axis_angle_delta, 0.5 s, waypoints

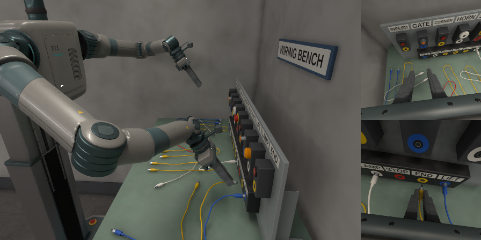R 747 -112 79, 58 1 -81, 2 -100 0, 12. L 611 406 321, 57 0 -82, 1 -100 1, 34. Base. Camera 667 -794 607, -13 91 -38, 99 12 -3

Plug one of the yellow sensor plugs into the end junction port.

right position: 1.8 0.0 0.2; rotation: -0.32 -0.29 0.90 0.5; gripper: 0.0
left position: 0.0 0.0 0.0; rotation: 0.49 -0.86 0.13 0.7
base: 0.0 0.0 0.0
